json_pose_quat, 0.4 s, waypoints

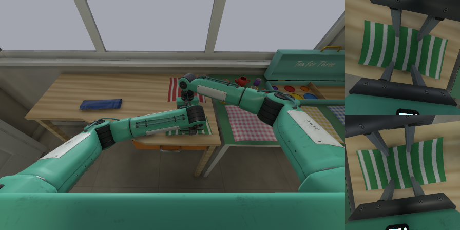R 605 -83 768, -27 -4 -96, -8 100 -2, 46. L 514 -89 767, 27 1 -96, 8 -100 1, 46. Base. Head 0 52. Camera 131 -1 1396, 61 0 -79, 0 -100 0
{"right": {"position": [0.605, -0.083, 0.768], "rotation": [0.138, 0.038, -0.990, 0.014], "gripper": 0.046}, "left": {"position": [0.514, -0.089, 0.767], "rotation": [0.002, -0.990, -0.038, -0.139], "gripper": 0.046}, "base": [0.000, 0.000, 0.000], "head": [-0.002, 0.907]}

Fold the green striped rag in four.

{"right": {"position": [0.605, -0.084, 0.759]}, "left": {"position": [0.515, -0.087, 0.760]}, "head": [-0.005, 0.907]}
